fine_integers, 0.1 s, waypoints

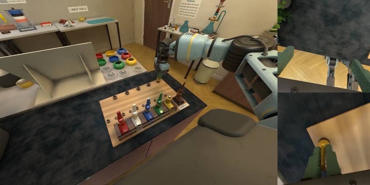R 607 -414 56, 0 -1 -100, -99 16 0, 10. L 438 272 262, 0 0 -100, 0 -100 0, 110. Base. Head -29 48. Camera 221 -38 467, 59 -32 -74, -48 -88 0
60679,-41406,5628,20295,-23933,141,984,43756,27153,26152,31410,11,-6,11000,0,0,0,-5040,8372

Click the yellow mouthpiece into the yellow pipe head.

60681,-41412,5614,20300,-23934,139,0,43759,27150,26147,31410,11,-7,11000,-16,9,1,-4929,8357
